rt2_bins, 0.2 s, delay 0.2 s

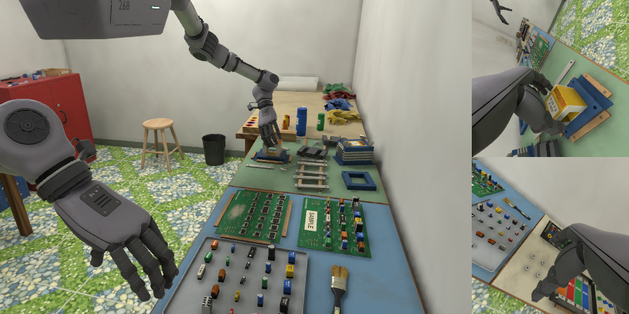R 219 -351 1000, 0 0 -100, 100 0 0, 96, tips 15 -12 123, 26 105 124, 5 106 125, -16 106 122, -40 102 103. L 277 573 860, 41 0 -91, 5 100 2, 70, tips 15 -4 125, 24 -89 126, 5 -89 126, -15 -89 122, -37 -88 110. Base. Camera 457 -641 1316, -25 88 -40, 97 26 -2

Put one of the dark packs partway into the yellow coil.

0 128 128 128 128 128 128 0 128 128 128 128 128 128 128 128 128 128 128 128 128 128 128 128 128 129 128 128 128 67 128 128 128 128 128 128 128 128 128 128 128 128 128 128 128 128 128 128
